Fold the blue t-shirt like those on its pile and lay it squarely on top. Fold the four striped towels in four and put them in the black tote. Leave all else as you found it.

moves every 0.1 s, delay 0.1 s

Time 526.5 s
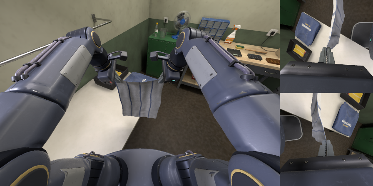C549 R525585344480592533501466594002e537533246 L473585344522592533499534406002e461533246 E500549

hold
hold
hold
hold
hold
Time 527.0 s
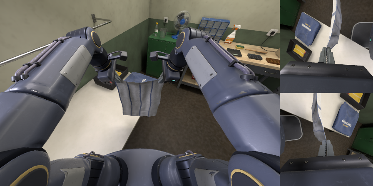C549 R525585344480592533501466594002e537533246 L473585344522592533499534406002e461533246 E500549

hold
hold
hold
hold
hold
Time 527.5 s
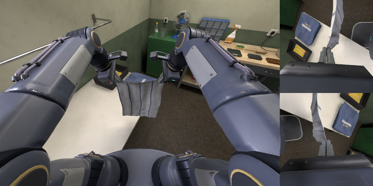C549 R525585344480592533501466594002e537533246 L473585344522592533499534406002e461533246 E500549

Re511498500
Re526497501
Re535497503
Re536499505
Re535500506
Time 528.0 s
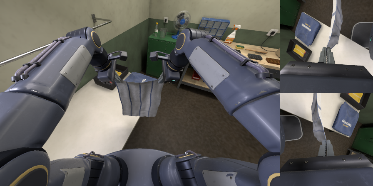C549 R525585344480592533501466594002e550532247 L473585344522592533499534406002e461533246 E500549

Re534501508
Re533502509
Re529504510
Re525504510
Re520504509
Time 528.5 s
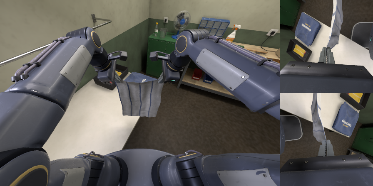C549 R524585344480592533501466594002e566534252 L473585344522592533499534406002e461533246 E500549

Re516503507
Re512503506
hold
Re507502504
hold
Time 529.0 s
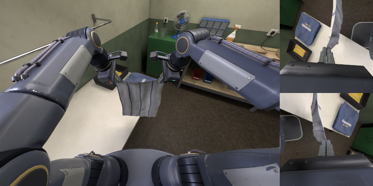C549 R524585344480592533501466594002e572535255 L473585344522592533499534406002e461533246 E500549

Re505502503
R494499495500501500500 L495500498500501500500
R489500491500502500500 L490500498500502500500
R480500486500502500500 L484500497500503500500
R476501484499503500500 L480501496499503500500
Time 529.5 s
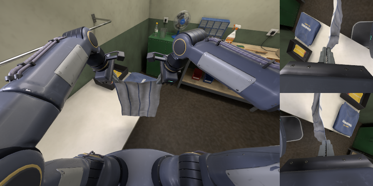C549 R520585341481592534503466594002e574536255 L469585344522592533497534406002e458533246 E500549

R474501483499504501500 L477502497499504500500
R474502484499504501500 L478502498499504501500
R474503484499504500500 L478503498499504501500
R474503485499505500500 L477503499499505501500
R474504486499505501500 L477504499499505500500
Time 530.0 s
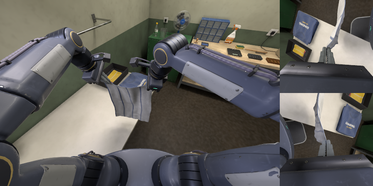C549 R506586332483593533511468594002e569534256 L457586343524593529489532406002e448532248 E500549

R474505487499505501500 L477505500499505500500e485500506
R474506487499505500500 L477506501499505501500
R475506488499506500500 L478506501499506501500
R475508489499507501500 L478508502499507500500
R475510490499508501500 L477511503499508500500
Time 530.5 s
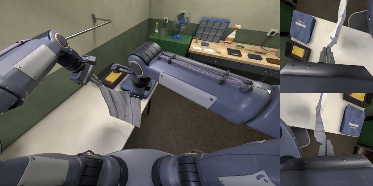C549 R492590326486593533521470593002e559533256 L444590344527593524478530407002e438533253 E500549

R476513492498509501500 L477513504499509501500
R478516493498510501500 L479515504499509501500
R484519496498511501500 L484518503498510501500
R490522498498511501500 L490521502498512501500
R498523504498508501500e481501500 L498522507499508501500
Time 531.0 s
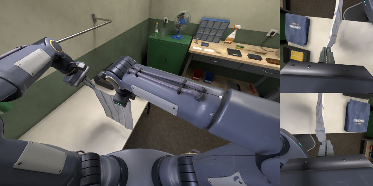C549 R481600324491594532539473588002e547532256 L434600347530594515461527412002e435534262 E500549

R505522511499504500500e487501502 L504522512499503501500
R510520516 L509521516
R512519520 L511519519500500500500
R511517520 L511517520
R511517520 L511516521501500500500
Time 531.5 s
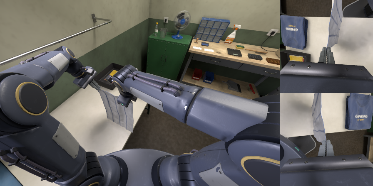C549 R485611333493595531542475587002e541533260 L438611356530595513458525413002e445535276 E500549

R512516520501500500500 L511515521502500500500e515507524
R512515521502500500500 L512515521
R512514522 L512514522
R512514522 L512513522501500499500
R512513522501500499500 L512513522502500499500
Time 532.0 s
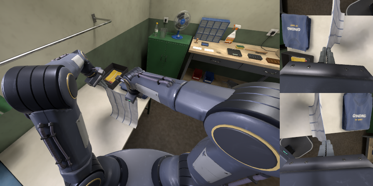C549 R492620345493594533542473587002e537534267 L444620368530594514458527413002e451540289 E500549

R512513522502500499500 L512514522
R512514522 L511514522
R512515522 L511514522502500499500e510513522
R511515521501500500500 L512515521e509513521
R511515520502500499500 L511515520e506514519
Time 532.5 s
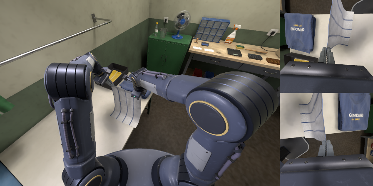C549 R498628358494594534542471586002e534537276 L450628381532593517458529414002e456547301 E500549

R511516520 L511516520502500500500e505515520
R511517521502500500500 L511516521e505516519
R511516521502500500500 L511517520502500499500e505517519
R511517520502500499500 L511517520
R511517519 L511517520502500499500
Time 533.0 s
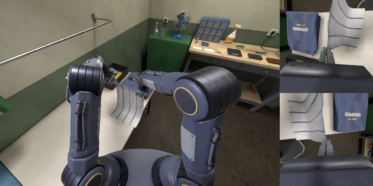C549 R504638370495593537541468585002e531541286 L456638392533593519458532415002e459555311 E500549

R510517519502500500500 L510516520
R510517519 L510517519502500500500
R510518520502500499500 L511518519502500500500
R510518520 L511518519502500499500
R510519519 L510518520
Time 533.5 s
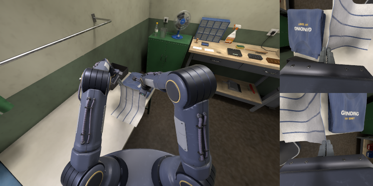C549 R509648381496592539541465585002e530547297 L462648404533592521459534416002e460565320 E500549

R510518518502500500500 L510518519502500499500
R510518518 L510518518
R509516516502500499500 L509516516502500499500
R508514514 L507514513
R506510509 L505510510e503517509
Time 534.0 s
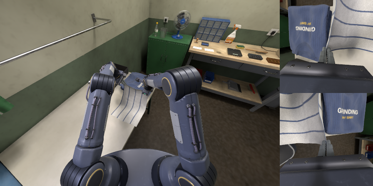C549 R514658390497591541540463584002e530554307 L467657413535591523459537416002e460576327 E500549

R504507506 L504508507501500500500e504514506
R502504503
R501501500501500500500 L501500500
hold
R500499499
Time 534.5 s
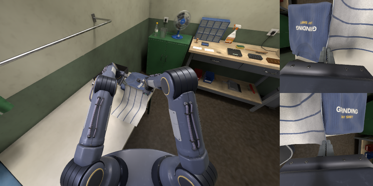C549 R515660392497591542540462584002e530556309 L468660416535591524459537417002e461580329 E500549

hold
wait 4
R498499493500501500500 L497499493
R495499487 L494499487
R492499481 L492499481
R490500478 L490500477
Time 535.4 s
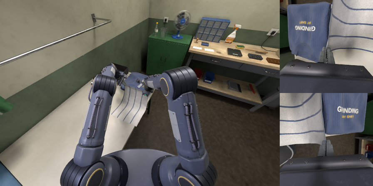C549 R513660389497591542541463583002e528554306 L466660412535591524459537417002e460575326 E500549

R489500476 L489500475
R489501476 L489501476500500500500
R490502477 L489503477
R489505477501501500500 L490505477501500500500e496488492
R490509479501501499500 L491508479501500499500e495492494
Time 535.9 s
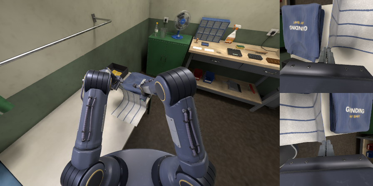C549 R507661377498591542541462583002e522551299 L460661400535590524459538417002e458566320 E500549

R491512480 L491512481501500499500e493495497
R492515481501500499500 L491515482
R493517482 L492517483501501500500
R492517482502501500500 L492517483502501500500
R492516482502501500500 L493516483
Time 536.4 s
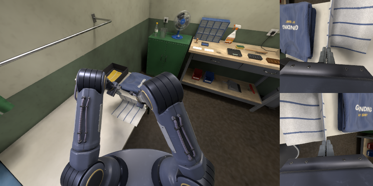C549 R503669367499590544541460582002e511554295 L455669390536590526459540418002e452564319 E500549

R492516481502500499500 L493516482501500499500e477499499
R493516482 L493516483502501499500e469500499
R492517483501501499500 L492516483502501499500e464502498
R493517483502501499500 L493517483e457505497
R493517482 L493517483502500499500e453508496
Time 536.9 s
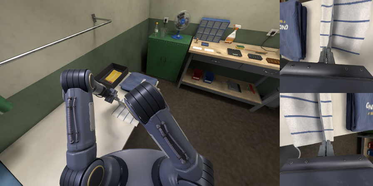C549 R498679358501588547541457580002e498560289 L451679381538588528459543420002e435564318 E500549

R493516483502500499500 L493516484e455510495
R493517482502501499500 L493517483502501499500e457514494
R493517482 L492516483502501499500e461515493
R492516483502500500500 L493515483e464516493
R493516483 L494515484501500499500
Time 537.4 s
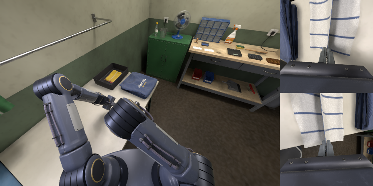C549 R494688349503587550541454578002e486569282 L447688373539587531459546421002e413571315 E500549

R494515484501500499500 L494514485502500499500
R495512486501501499500 L495512487
R496508489 L497509490501501500500
R498506493 L498505493
R500503496 L499502496
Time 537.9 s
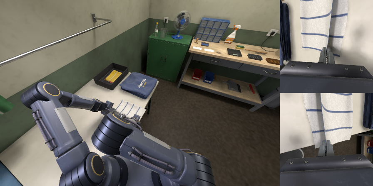C549 R491695342504586551541452577002e479576276 L444695367540586532459549423002e402577312 E500549

R500500498
hold
hold
R501499500501500500524 L501499499500500500524
hold
